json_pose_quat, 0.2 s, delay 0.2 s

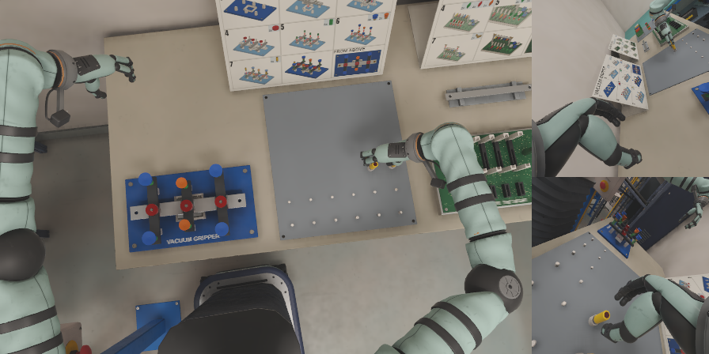R 466 -425 75, 0 1 -100, 26 97 1, 40, tips 13 13 104, 20 65 105, 5 65 105. L 662 121 296, 0 0 -100, -49 87 0, 50, tips 13 -8 105, 20 -71 106, 5 -71 106. Base. Camera 308 -125 1042, 17 -2 -99, -15 -99 0
{"right": {"position": [0.466, -0.425, 0.075], "rotation": [0.001, -0.130, -0.991, -0.004], "gripper": 0.040, "thumb": [0.013, 0.013, 0.104], "index": [0.020, 0.065, 0.105], "middle": [0.005, 0.065, 0.105]}, "left": {"position": [0.662, 0.121, 0.296], "rotation": [0.002, -0.253, 0.968, 0.000], "gripper": 0.050, "thumb": [0.013, -0.008, 0.105], "index": [0.020, -0.071, 0.106], "middle": [0.005, -0.071, 0.106]}, "base": [0.000, 0.000, 0.000]}

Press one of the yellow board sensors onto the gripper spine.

{"right": {"position": [0.468, -0.425, 0.072], "rotation": [-0.001, -0.131, -0.991, -0.002], "thumb": [0.013, 0.012, 0.104]}, "left": {"index": [0.020, -0.071, 0.105]}}
